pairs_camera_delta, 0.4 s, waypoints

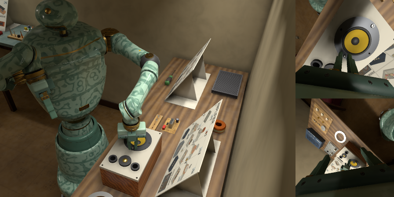R -345 46 899, 28 90 33, -44 -18 88, 96. L -64 202 1064, 0 78 62, 100 -4 5, 15. Base. Camera 963, 0 -78 -62

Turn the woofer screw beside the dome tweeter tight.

R: position x=+0 y=+1 z=-1 | L: position x=+0 y=+1 z=-1 rotation rx=+0.0 ry=+0.4 rz=+0.3 grip=-15 | base forward=+0 left=+0 turn_left=+0.0
